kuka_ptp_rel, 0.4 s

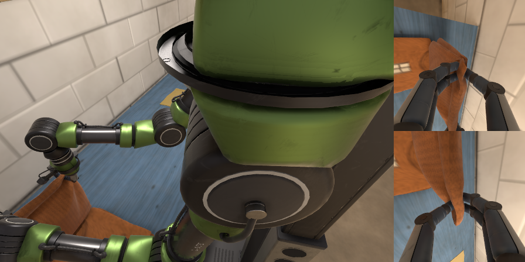R joints -28 36 71 3 -110 39, 670 45 1136, 57 -10 -82, 80 -14 58, 4, tips 0 -12 146, 12 10 147, -12 9 147. L joints 9 11 95 32 -36 149, 707 256 1136, 56 -10 -82, 81 -14 57, 3, tips 0 13 146, 12 -7 147, -12 -6 147. Torso joints 836. Base. Camera 98 365 1725, 17 -73 -67, -98 -21 -2

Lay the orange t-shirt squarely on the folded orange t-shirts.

R: PTP_REL {A1 -1.10, A2 -2.97, A3 1.62, A4 0.71, A5 0.84, A6 1.24}
R: GRIP(0.0)
L: PTP_REL {A1 0.80, A2 -3.23, A3 0.78, A4 2.02, A5 1.41, A6 -2.33}
L: GRIP(0.0)
